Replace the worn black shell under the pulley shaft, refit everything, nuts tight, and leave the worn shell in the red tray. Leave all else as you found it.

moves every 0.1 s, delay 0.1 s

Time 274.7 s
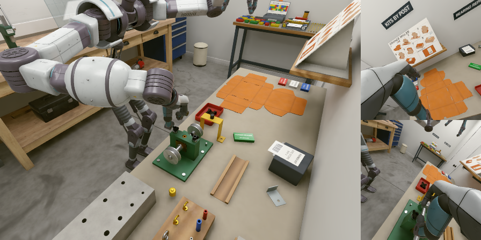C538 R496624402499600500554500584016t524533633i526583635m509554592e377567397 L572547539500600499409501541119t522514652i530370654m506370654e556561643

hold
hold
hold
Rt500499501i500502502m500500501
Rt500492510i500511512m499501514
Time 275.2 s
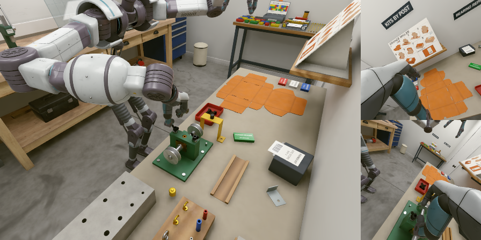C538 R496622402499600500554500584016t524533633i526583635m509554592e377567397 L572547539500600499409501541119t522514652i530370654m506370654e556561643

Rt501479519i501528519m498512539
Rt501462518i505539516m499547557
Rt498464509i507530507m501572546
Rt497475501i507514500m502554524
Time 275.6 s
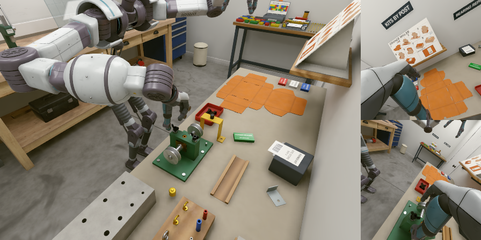C538 R496622402499600500554500584056t525512652i526612655m507566631e377567397 L572547539500600499409501541119t522514652i530370654m506370654e556561643

Rt497490498i504506498m502532503
Rt498495499m501514500
hold
hold
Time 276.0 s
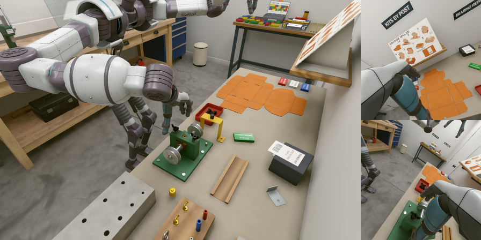C538 R496622402499600500554500584119t522487652i533629654m509627655e377567397 L572547539500600499409501541119t522514652i530370654m506370654e556561643

hold
R500497500500502499500
R499494500500503499500t500506501i500495501m500498499
R498493500500505500500t500509501i500491501m500495499
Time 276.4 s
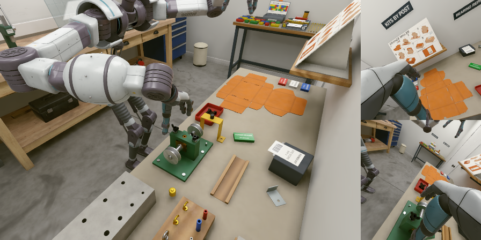C538 R496621402500600501556500583119t521486652i533629653m509630655e376567397 L573547539500600499409501541119t522514652i530370654m506370654e556561643

R497495501500507500500t500512501i500489501m500492500
R497497501499507500500t500511500i500489500m500490500
R498499501500506500500t500511500i500490500m500489500
R499499501500505500500t500511500i500489500m500489500
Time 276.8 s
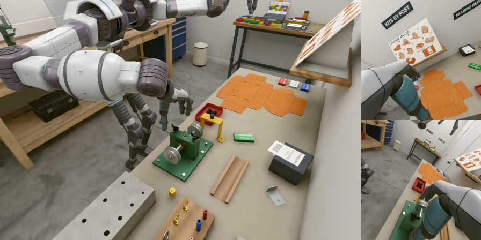C538 R495619402500600500562500578101t522499653i533617655m509622655e373566398 L572547539500600499409501541119t522514652i530370654m506370654e556561643

R499500500500503500500t500511500i500489500m500489500
Rt500511500i500489500m500489500
R500500500500501500500t500512500i501489500m500489500
Rt500511500i501489500m500489500
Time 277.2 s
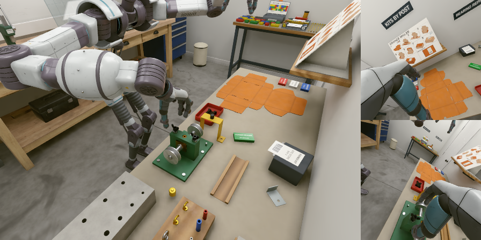C538 R495619403500600500566500575071t522513653i533602655m509607654e371565398 L572547539500600499409501541119t522514652i530370654m506370654e556561643

R500500500t500509500i500489500m500489500
Rt500508500i500495500m500488500
Rt500501500i500495500m500490500
Rt500502500i500497500m500495500
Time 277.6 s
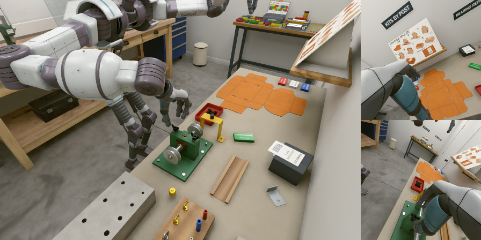C538 R495619403500600500566500575047t522525653i534591655m509593654e371565398 L572547539500600499409501541119t522514652i530370654m506370654e556561643

Rt500502500m500497500
Rt500503500
Ri500498500m500498500
R500503500500497500500i500499500m501500500
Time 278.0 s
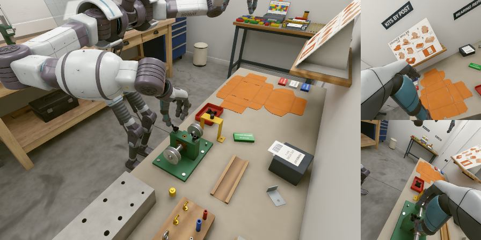C538 R495619403500600500566500575041t522526653i534588655m509588654e371565398 L572547539500600499409501541119t522514652i530370654m506370654e556561643

R500507500500494499500i500501500m500501500
R500511499500492500500t500501500i500501500m500501500
R500513499500490500500
R501515500500492500500
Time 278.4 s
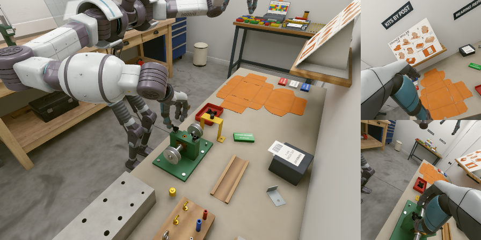C538 R495622402500600500559500581041t522527653i534588655m509589654e372566398 L572547539500600499409501541119t522514652i530370654m506370654e556561643

R500516500500496500500
R499514500
R499511500
R500506500
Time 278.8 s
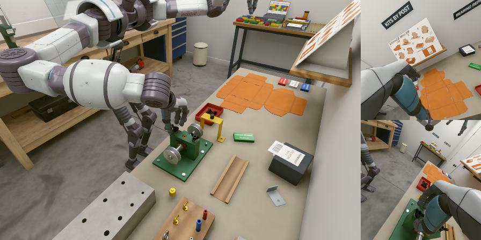C538 R495629402500600500554500584041t522527653i534588655m509589654e375568397 L573547539500600499409501541119t522514652i530370654m506370654e556561643

hold
hold
R499501513
R499502524
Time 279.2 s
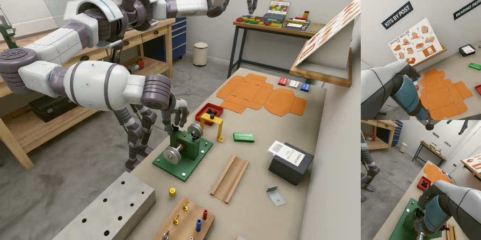C538 R495630403500600500555500584041t522527653i534588655m509589654e375568397 L573547539500600499409501541119t522514652i530370654m506370654e556561643

R501501527
R507500522
R514500515
R519500509e517502497
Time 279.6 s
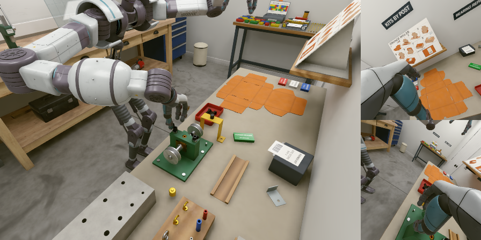C538 R495630412500600500555500584043t521525654i534588655m509589654e374568398 L572547539500600499409501541119t522514652i530370654m506370654e556561643

R521500500t499504500e519501497
R520500491t497504499e520501497
R513500483
R504501479t496501499
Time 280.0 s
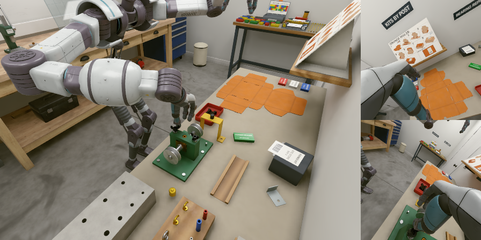C538 R504630412500600500555500584038t524530653i534588655m509589654e381569396 L572547540500600499409501541119t522514652i530370654m506370654e556560643

R494500478t496499500
R486501482t496497501
R480501490t498496501
R478501499t500495501
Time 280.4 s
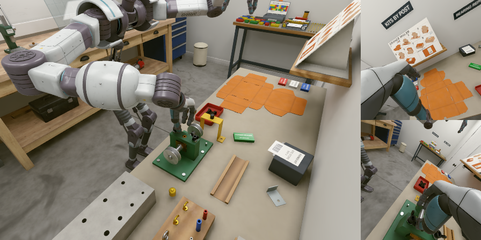C538 R502630405500600500555500584036t519532652i534588655m509589654e381569396 L573547539500600499409501541119t522514652i530370654m506370654e556561643

R482500510
R488500517t503497500
R497500521t504499500
R506500521t505501500
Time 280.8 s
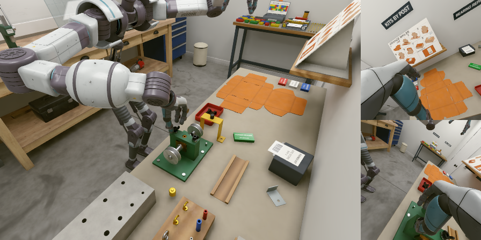C538 R494631409500600500555500584044t517524653i534588655m509589654e374568398 L572547539500600499409501541119t522514652i530370654m506370654e556561643

R515500516t505504500
R520500508t503506500
R521500498t501507499
R519500490t498506499
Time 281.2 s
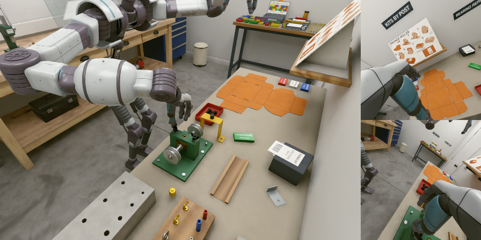C538 R500631414500600500555500584043t525525654i534588655m509589654e377569397 L572547539500600499409501541119t522514652i530370654m506370654e556561643

R513500483t497504499
R505500479t495502500e507499499
R494501479t494499500e498497500
R486501482t495496500e490496501
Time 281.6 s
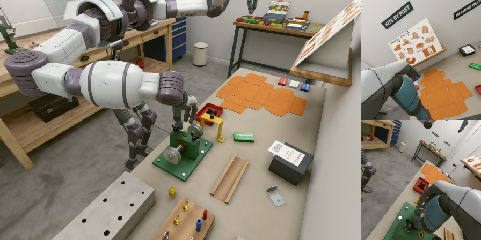C538 R504630408500600500555500584035t524533652i534588655m509589654e383570396 L573547540500600499409501541119t522514652i530370654m506370654e556561643

R480501491t496494501
R478501500t499493501
R482501510
R488500517t504497501
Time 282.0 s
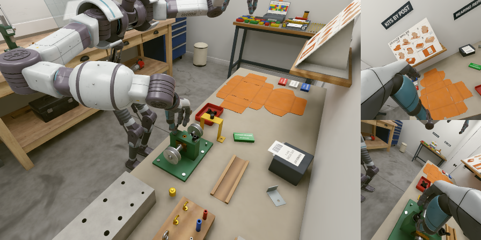C538 R497631405500600500554500584040t516528653i534588655m509589654e377568397 L573547539500600499409501541119t522514652i530370654m506370654e556561643

R497500520t505499500
R506500520t506502500
R515500515t505505500
R520500508t503507500
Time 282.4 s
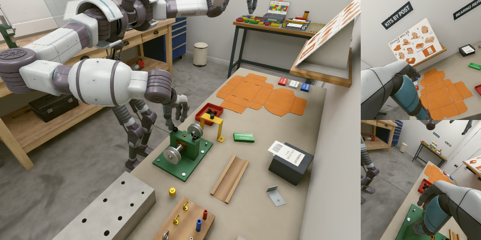C538 R495631412500600500555500584047t520522654i534588655m509589654e374568397 L572547539500600499409501541119t522514652i530370654m506370654e556561643

R521500498t501508499
R519500490t498506499
R512500482t497505499
R504500479t495502499
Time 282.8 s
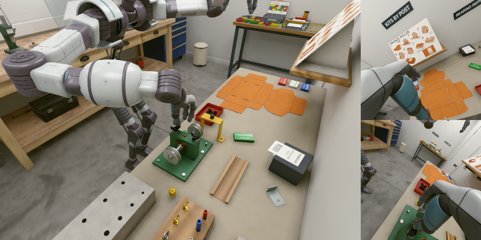C538 R504631412500600500555500584038t526530653i534588655m509589654e381570396 L572547539500600499409501541119t522514652i530370654m506370654e556561643

R493501479t494499500
R485501483t495496500
R480501491t497494501
R478501500t499493501
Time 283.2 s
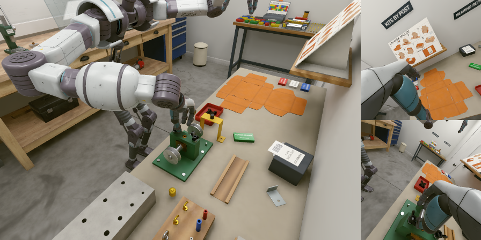C538 R502631406500600500555500584034t520534652i534588655m509589654e381570396 L573547539500600499409501541119t522514652i530370654m506370654e556561643

R481501510t502494501
R487500517t504496501
R494500517t505499501
R497500512t506502500
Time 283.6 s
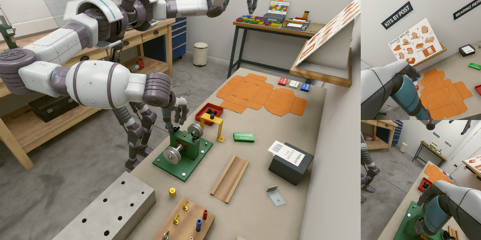C538 R494631409500600500555500584045t518523653i534588655m509589654e374569398 L572547539500600499409501541119t522514652i530370654m506370654e556561643

R494500504t505504500
R490500494t503505500
R498499481t501504500e504497499
R509499472t499502500
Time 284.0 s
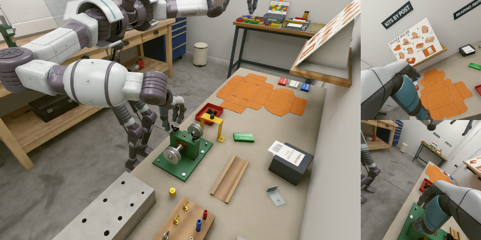C538 R492631409500600500555500584041t523527654i534588655m509589654e371568398 L573547539500600499409501541119t522514652i530370654m506370654e556561643

R511499480
R506501492500500501500
hold
hold
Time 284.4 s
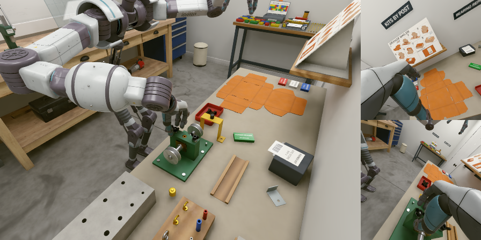C538 R495631402500600501554500584040t522528654i534588655m509589654e375568397 L573547539500600499409500541119t522514652i530370654m506370654e556561643

hold
hold
R498501500500499500500t499504500i500496500m500497500
R497501501500497500500t499506500i500495500m500495500
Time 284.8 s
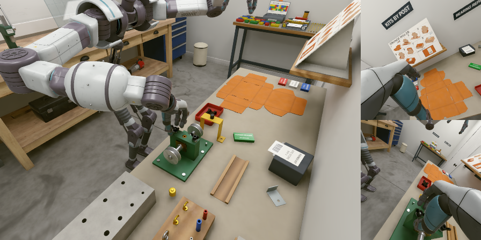C538 R495631403500600500554500584040t522528654i534588655m509589654e375568397 L572547539500600499409501541119t522514652i530370654m506370654e556561643

R497500501i500495500
Rt500506500i500495500m500495500
Rt500505500i500495500m500495500
Rt500505500i500495500m500495500
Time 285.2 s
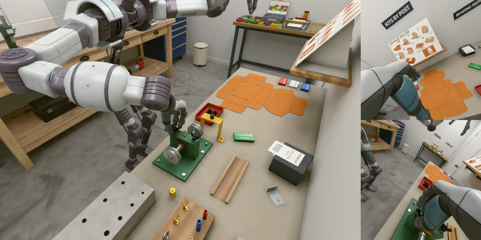C538 R494631403500600500552500585027t521535654i534582655m509583654e375568397 L572547539500600499409501541119t522514652i530370654m506370654e556561643

Rt500505500i500495500m500495500
Rt500505500i500495500m500495500
Rt500505500i500495500m500495500
Rt500506500i500495500m500495500
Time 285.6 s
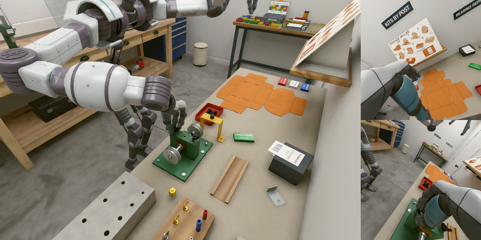C538 R494631403500600500552500585017t522540654i534577655m509577655e375568397 L573547539500600499409501541119t522514652i530370654m506370654e556561643

Rt500506500i500494500m500499500
R500500500500505500500t500501500i500494500
R500500501500514500500t500500499i500494500m500500499
R500500501500523500500t500511497i499496499m500495498
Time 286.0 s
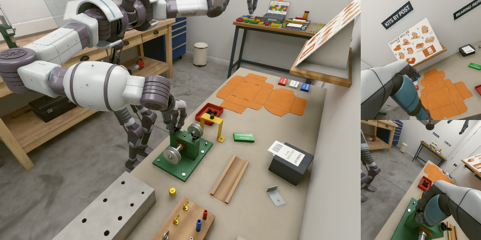C538 R494631403500600500557500582010t522543654i534570655m509576655e374568397 L573547539500600499409501541119t522514652i530370654m506370654e556561643

R500500501500531499500t502526491i498491496m499488495
R500500501500537499500t505539484i497486493m499483492
R501499502500538499500t506540482i497485493m498481491
R502499501500537499500i497488494m498480490
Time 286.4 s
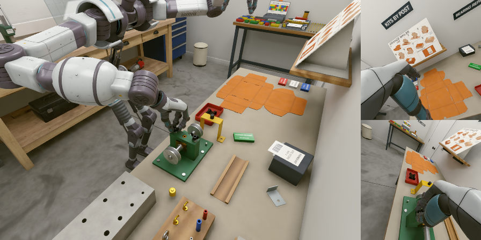C538 R494631403499600500588501548003t522547653i533564653m509576655e364565400 L572547539500600499409501541119t522514652i530370654m506370654e556561643

R502500500500535499500t503533485i497491496m498480491
R502500500499534499500t503536483i497489495m500479490
R502500499499533500500
R502500499500533500500t501533485i498490496m500481491
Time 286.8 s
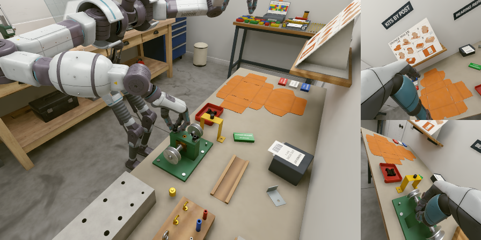C538 R494631404499600500600501499002t524548653i533565653m509575655e356563402 L572547540500600499409501541119t522514652i530370654m506370654e556561643

R502500499500534499500t501534484m498480490
R502500499500536499500t502536482i498490495m497479489
R502500498500538500500m498478489
R502500497499539501500t503536483i498491496
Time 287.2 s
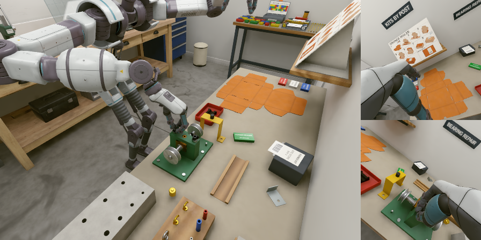C538 R495631404500600501587500451002t522548653i533563652m508576655e356563402 L572547540500600499409501541119t522514652i530370654m506370654e556561643

R501500497499539501500e530507490
R501500497499538501500i498494498
R500500497500532501500
R500500497500522501500t504530487i499496498m496480491
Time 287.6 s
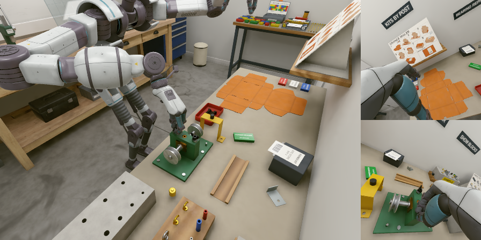C538 R496631404501600500550500413002t519547653i532561652m512578655e367566399 L572547540500600499409501541119t522514652i530370654m506370654e556561643

R499500497500511501500t503512496i500499499m498491497
Rt503500500i501502501m500499500
R497500496500502502500t504500500i501503501
Rt503501500i500503501m500500499
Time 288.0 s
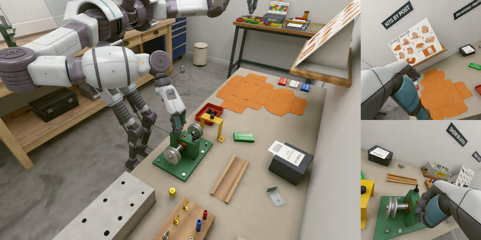C538 R496631404501600500539499408005t518544653i533560651m512579656e373568398 L573547539500600499409501541119t522514652i530370654m506370654e556561643

R498501498t502501499i500503500m499501499
Rt502500499i500505501m499502499
Rt502495499i501513502m499505499
Rt503491500i502519503m499508499
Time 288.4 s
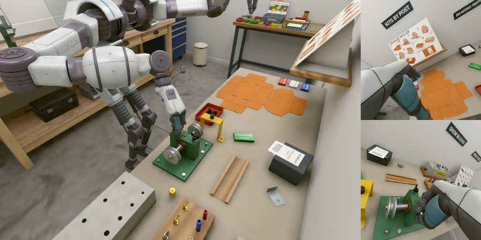C538 R496631404501600500538500407010t519542653i532563651m512581655e373568398 L573547539500600499409501541119t522514652i530370654m506370654e556561643

Rt504487500i502523502m498511499
Rt502487500i500520501m498510500
Rt500493500i500510501m498505500
Ri499503501m499500500
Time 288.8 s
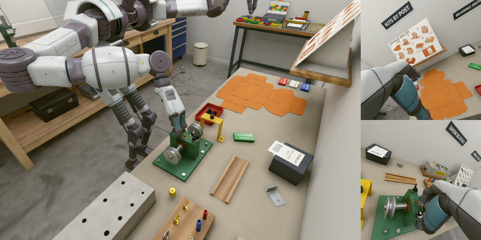C538 R495631403500600500538500407038t522530653i534586654m510592654e373568398 L572547539500600499409501541119t522514652i530370654m506370654e556561643

Rm500497500
Rm500496500
Ri500499500
Rm500498500
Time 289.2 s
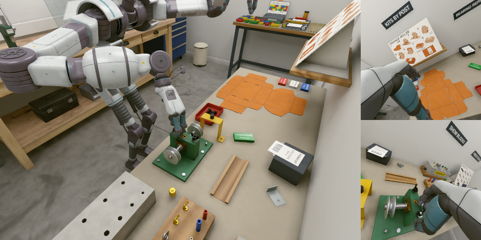C538 R495631403500600500538500407042t522527653i533589655m509590654e373568398 L572547539500600499409501541119t522514652i530370654m506370654e556561643

hold
Rm500499500
R500499501
R500492500
R500483500
R501476499500496500500
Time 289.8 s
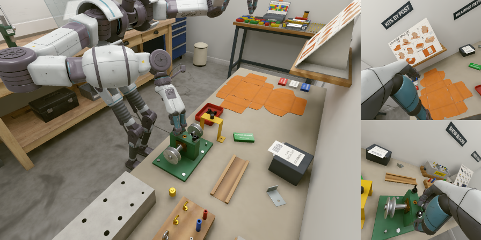C538 R495629403500600500538500407041t521527653i533588655m509588654e373568398 L572547539500600499409501541119t522514652i530370654m506370654e556561643

R502475499500491500500
R505482496500484500500
R507491494500478500500
R508497493500473500500
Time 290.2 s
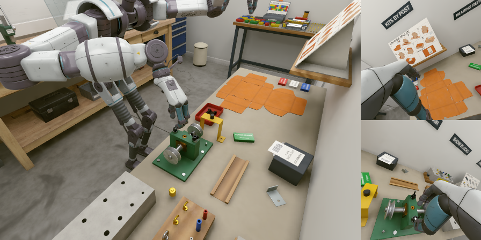C538 R497620402499600500553500415041t521527653i533588655m509588654e370566398 L572547539500600499409501541119t522514652i530370654m506370654e556561643

R509498492500469499500
R510499492500468499500
R510500492501468499500
R510501492501468499500
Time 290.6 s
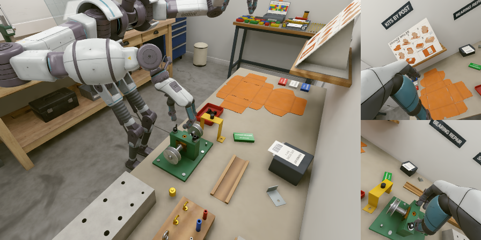C538 R501619399499600499584500446041t521527653i533588655m509588654e364564400 L572547539500600499409501541119t522514652i530370654m506370654e556561643

R510500491501468499500
R511500491500468499500
R511500492500467499500
R510501492501468500500
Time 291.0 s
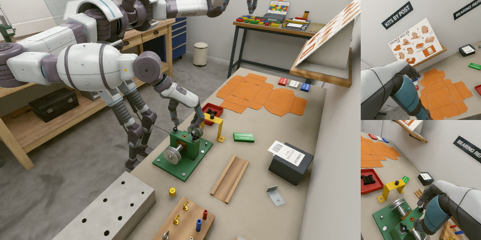C538 R505619396500600499600500491041t521527653i533588655m509588654e365564400 L572547539500600499409501541119t522514652i530370654m506370654e556561643

R510501492501468500500e524502494
R511501492500468500500
R511500493500468500500
R510501494500470500500
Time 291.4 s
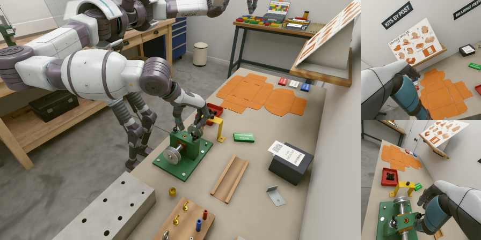C538 R510619393500600500593500537041t521527653i533588655m509588654e374566397 L572547539500600499409501541119t522514652i530370654m506370654e556561643

R509500494500473500500
R507500494500477501500
R506501496500482501500
R504501497500487501500
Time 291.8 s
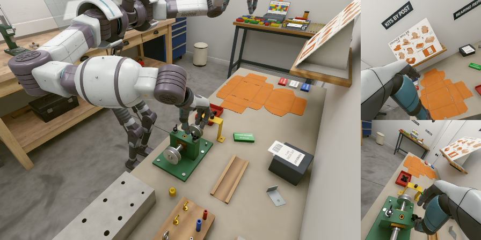C538 R513619390501600501573499569041t521527653i533588655m509588654e387569396 L573547539500600499409501541119t522514652i530370654m506370654e556561643

R502500498499492501500
hold
R500500500500499500500
R500500500
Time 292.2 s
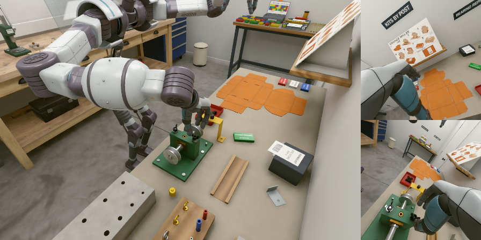C538 R514619390500600500565500576041t521527653i533588655m509588654e393570395 L573547539500600499409501541119t522514652i530370654m506370654e556561643

hold
hold
R500504500500498500500
R500508500500494500500
R500512500500492501500
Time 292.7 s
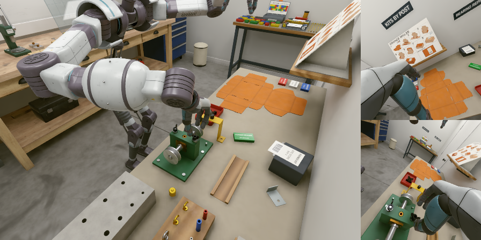C538 R514620390500600500563499577041t521527653i533588655m509588654e393570395 L572547539500600499409501541119t522514652i530370654m506370654e556561643

R500514500499492501500
R501516500499494500500
R500515500500497500500e504501500
R500513500
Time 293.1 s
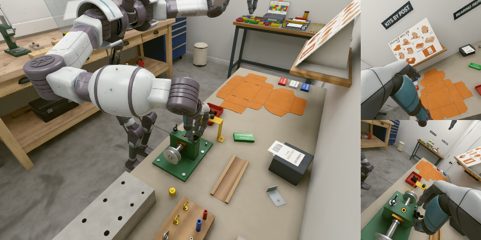C538 R514626390500600500555500583041t521527653i533588655m509588654e397573396 L573547539500600499409501541119t522514652i530370654m506370654e556561643

R500509500
R499506500
R500502500
hold
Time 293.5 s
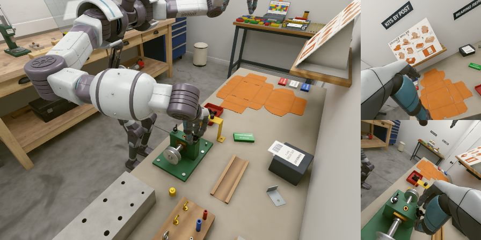C538 R514630390500600500555500584041t521527653i533588655m509588654e397573396 L572547539500600499409501541119t522514652i530370654m506370654e556561643

hold
R498500512
R497500524500499500500
R501500527
R507500523
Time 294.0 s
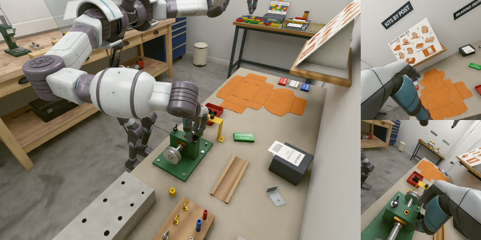C538 R514630393500600500555500584041t521527653i533588655m509588654e395573396 L573547539500600499409501541119t522514652i530370654m506370654e556561643

R514500515500500500500
R519500509t500504500
R521500499
R519500490t498504500e521499500
